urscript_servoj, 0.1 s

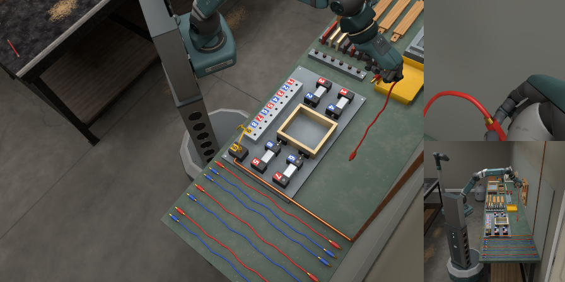R joints 63 28 57 56 6, 376 -583 1330, 7 -1 -100, 38 -92 4, 2, tips 17 35 106, 19 58 107, 7 46 63. Torso joints 694. Base. Camera -89 -1025 2100, 1 50 -87, 94 -31 -16
servoj([1.1014, 0.4829, 0.9900, 0.9843, 0.0960])
rq_move(250)
set_thumb([0.017, 0.035, 0.106])
set_index([0.019, 0.058, 0.107])
set_middle([0.007, 0.046, 0.063])
set_torso([0.694])
set_base([0.000, 0.000, 0.0000])

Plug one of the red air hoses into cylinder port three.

servoj([1.0957, 0.5039, 0.8382, 1.1565, 0.1526])
rq_move(255)
set_thumb([0.021, 0.060, 0.090])
set_index([0.024, 0.036, 0.091])
set_base([0.000, 0.000, -0.0001])
